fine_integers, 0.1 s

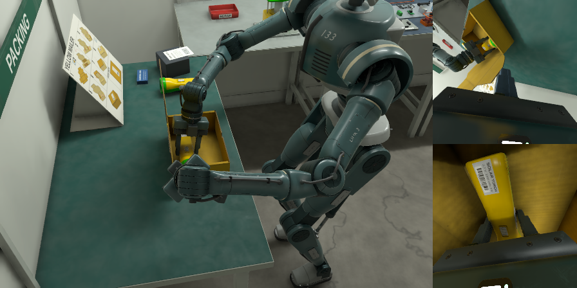R 531 28 829, 20 25 -95, -98 1 -20, 52. L 572 291 999, 8 -74 -67, 77 47 -43, 0. Base. Camera 607 987 1737, -13 -73 -67, -98 19 -1
53140,2804,82949,-20076,19808,448,5219,57221,29099,99859,10447,23157,-9759,0,0,0,0

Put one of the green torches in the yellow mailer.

52614,2192,85149,-20034,19828,432,5215,57195,29069,99877,10446,23158,-9764,0,2,1,0
